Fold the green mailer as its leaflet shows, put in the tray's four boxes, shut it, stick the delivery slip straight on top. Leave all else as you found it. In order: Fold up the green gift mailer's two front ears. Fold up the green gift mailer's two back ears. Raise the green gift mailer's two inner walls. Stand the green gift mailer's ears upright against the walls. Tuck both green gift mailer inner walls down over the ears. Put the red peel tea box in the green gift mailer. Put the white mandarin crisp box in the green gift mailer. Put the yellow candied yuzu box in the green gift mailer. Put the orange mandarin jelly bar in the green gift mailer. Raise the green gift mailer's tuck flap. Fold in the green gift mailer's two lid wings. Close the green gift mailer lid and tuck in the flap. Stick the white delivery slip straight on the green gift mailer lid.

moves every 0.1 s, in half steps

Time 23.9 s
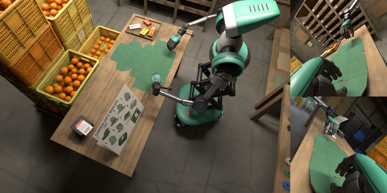C562 R564835554471591469439458433027t519531623i521572625m504572625r488573622l473575609e670779602 L530836466502591542496542409027t519470623i521428625m504427625r488426622l473425609e601797393

R506556511t496491501 L495556487t497509501
R501538503 L499536497
Rt499496501 Lt499503500
Lt499501500
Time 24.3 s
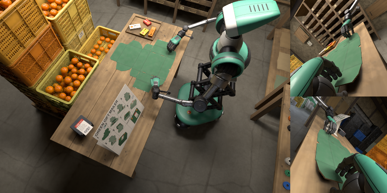C562 R565843555471590469439457433036t515522624i521572625m504572625r488573622l473575609e670784599 L529843464502591542496542409035t516478624i521428625m504428625r488426622l473425609e601798395

L503500499
R500498496 L503500503
R491498476 L511500520
R483496455 L519496540
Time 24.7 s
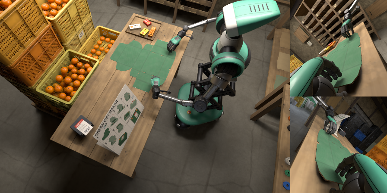C562 R564843553471591469439458433037t515521625i521572625m504572625r488573622l473575609e670784599 L530843466502591542496542409036t515479624i521428625m504428625r488426622l473425609e601798395

R480478452 L521480545
R482460457 L518460543
R483450459t500501500e477480516 L517450541
R483452455 L518452543
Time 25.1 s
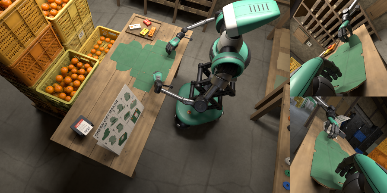C562 R561838545471591469439458433038t515520625i521572625m504572625r488573622l473575609e665783601 L533838474502591541496541409037t515480624i521428625m504428625r488426622l473425609e602799395

R480460452t500502500 L520460548
R478472446 L523472556
R476486441t501503499 L526486560t501498500
R475500438 L526500560
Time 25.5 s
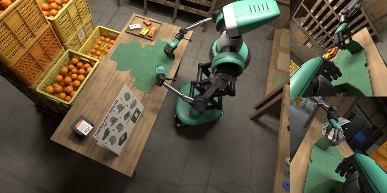C562 R556831533472591469439458433038t514520625i521572625m504572625r488573622l473575609e658785600 L539831486502591541496541409037t514480624i521428625m504428625r488426622l473425609e602800397

R477516444 L523518556
R481530450t501503500 L521532551t501497500
R484540458 L517542541
R487536470 L515538529
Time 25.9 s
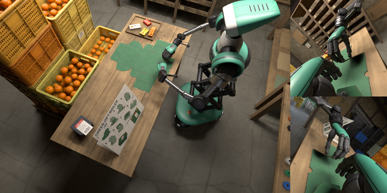C562 R551836522472591469439458433035t515522624i521572625m504572625r488573622l473575609e652793593 L543836497502591541496541409036t515479624i521428625m504428625r488426622l473425609e602803402

R499490497499500502500t501501500 L503490503
R509440524t501500500 L491440476
R519420546 L479418453
R524430553t500499500 L478428446t500501500
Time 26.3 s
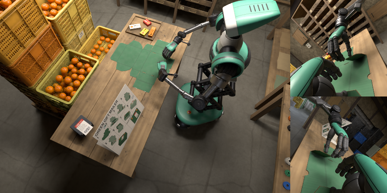C562 R553828525471591469439458433035t516523624i521572625m504572625r488573622l473575609e654789597 L542828493502591541496541409035t515478624i521428625m504428625r488426622l473425609e601801399

R523454546511496500500t499498500 L482452452495504506500
R520476533522490499500t499499500r500499500l500499500 L490476463486510516500r500501500l500501500
R517494521529488498500 L497494472479512521500
R514502513533486500500 L503504479476514524500m500501500
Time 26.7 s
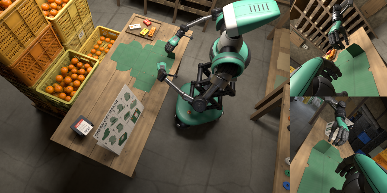C562 R557822533472594480443467425036t515522624i521572625m504572625r488573622l472575609e656780603 L539822484495594534487533406036t515478624i521428625m504428625r488427622l473425609e599796394

R516506509535486500500i500499500 L506506483474514523500
R516506509535486500500i500501500 L505506485473514525500t500499500r500501500
R516508509535486500500t500504500i500498500m500499500 L505506485475514526500i500501500
R515506507535486500500t500501500i500499500r500499500l500499500 L506506483475516526500i500499500l500501500
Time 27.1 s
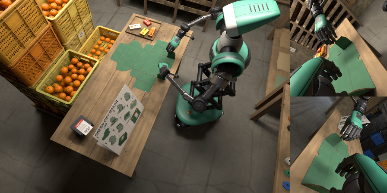C562 R561824536473596502451488414035t515522624i521572625m504572625r488573622l472575609e654779603 L539824480479596517473511404035t515478624i521428625m504428625r488428622l473425609e597793391

R515506507537486501500t500503500i500498500 L506508483476516524500i500501500
R514506508534486502500t500499500i501500500 L506508483477514522500
R510506507522492501500i501500500 L502504490484508515500
R504502502507496499500t500498500 L502500496
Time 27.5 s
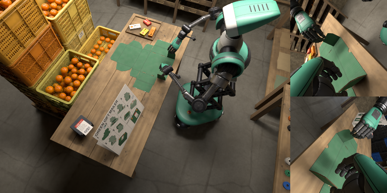C562 R563825538471593521459508409033t515523624i522571625m504571625r488572622l472574609e651779603 L540825476465594505464491407034t515478624i521429625m504428625r488428622l472426609e596790389

Ri499500500
Ri499500500 L500500500
R501502498t500502500i500498500m500498500r500498500l500498500 L500502500t500498500i500502500m500503500r500502500l500502500
R503518497t500504500m500499500 L503518499t500496499i500501500m500501500
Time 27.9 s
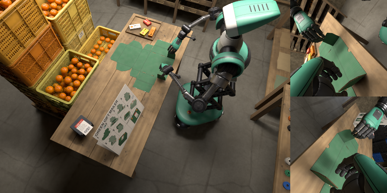C562 R563825538472594521459508409033t515523624i521571625m504571625r488571622l472573609e651780603 L540825476465594504464491407033t515477625i521429625m504429625r488429622l472427609e596790389

R506536496t500501500i500499500m500498500 L505538498t500491498i500503499m500502499r500505500l500505500
R504544495t500504500i500496500m500495500r500495500l500495500 L505544498t500496500i500504500m500504500
R504540495t500504500i500496500 L503540499r500505500l500505500
R503532499i500496500m500495500r500495500l500495500 L501532498t500499501m500504501r500505500l500505500
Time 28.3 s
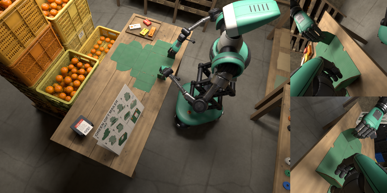C562 R564833538472594521459508409024t515527624i521566625m504566625r488566622l472568609e652782601 L540834476465594504464491407023t515472624i521433625m504433625r488434622l472432609e598792389

R501522498t500504500i500496500m500495500r500495500l500495500 L502524501t500497500i500504500m500505500r500505500l500505500
R500512500t500503500i500496500m500495500r500495500l500495500 L502512501t500496500i500504500m500505500r500505500l500505500
Rt500503500i500496500m500495500r500495500l500495500 Lt500496500i500504500m500505500r500505500l500505500
Rt500504500i500495500m500495500r500495500l500494500 Lt500497500i500504500m500505500r500505500l500506500
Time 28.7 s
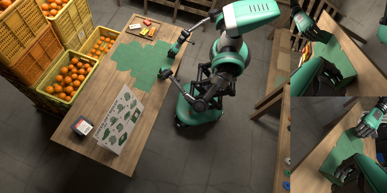C562 R564837538472594521459508409015t515531624i521562625m504560625r488560622l472562609e652783601 L541837476465594505464491407015t515468624i521438625m504439625r488440622l472438609e599793389

Ri500495500m500495500r500495500l500494500 Lt500496500i500504500m500505500r500505500l500506500
Rt500504500i500495500m500495500r500495500l500494500 Lt499496500i500504500m500505500r500505500l500506500
Rt500504500i500495500m500495500r500495500l500494500 Lt499496500i500505500m500505500r500505500l501505500
Rt500504500i500495500m500495500r500495500 Lt500496500i500505500m500505500r500504500
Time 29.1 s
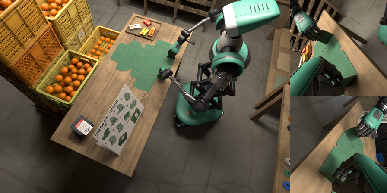C562 R564836537472594521459508409004t515536624i521556625m504554625r488554622l472555609e652783601 L541837476465594505464491407004t515464624i521443625m504445626r488447622l472446609e599793389

R503498497t500504500i500495500 L503500497t500496500i500505500m500505500
R519498487500498500500t500502499i500498499m500499499r500496500l501497500 L523498484500498500500t500501500i500505500m500501499
R535496476500496500500t501509497i499496498m500498498r500497500 L545496472500496500500t501495498i500502499m500502498r500503500l500502500
R542496475500492500500t501515494i499494496m500496497 L560496470500492500500t501487496i500504498m500503498
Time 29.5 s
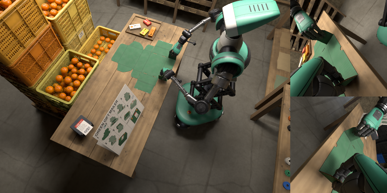C562 R567836536472594521460508409001t515536624i521553626m504552625r488550622l472551610e654783601 L543837474465594504465491407002t515464625i521447626m504447626r488449622l473447609e603791384

R539496482500490500500t501517494i499492497r500497499 L564498474500490500500t502481493i500506496m500504498
R530498496500484500500m500496498r500496498l500499500 L566500486500484500500r500503498
R521498507500482500500 L561500497500482500500i499508497m500505498r501505498l500501500
R509500509500488500500 L539498500500486500500
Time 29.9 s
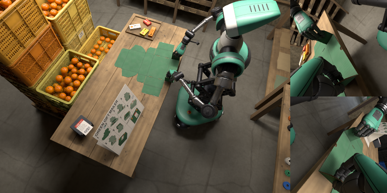C562 R574836533469594518471508405000t515538624i521552625m504552625r487549622l473550610e657779603 L558836470465594501476492403000t515461624i521447625m504447625r487450622l473449609e611786376

Rr501496498 Lr501504498
L500500500
hold
hold
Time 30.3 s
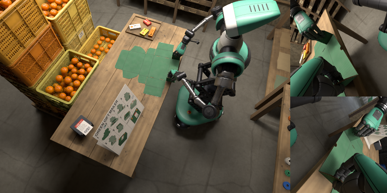C562 R575836534469594517473508404000t515538624i521552625m504552625r487549622l473550610e657778604 L560836470465594500478491403000t515461624i521447625m504448625r488450622l473450609e612785375

R500498500500500500500t501512496i500495498m500497499r501497499 Lt501487496i500505498m500504499r500503499
R500500500t500504499i500498500m500499500r500499500 Lt500496499i500502500m500501500r500501500
Rt500499500i500501500m500501500r500501500l500501500 L500502500t500501500i500499500m500499500r500499500l500499500
Rt500499500i500501500m500501500r500501500l500502500 Li500499500m500498500r500499500l500498500
Rt500499500i500502500m500502500r500502500l500503500 Lt500501500i500498500m500498500r500498500l500497500
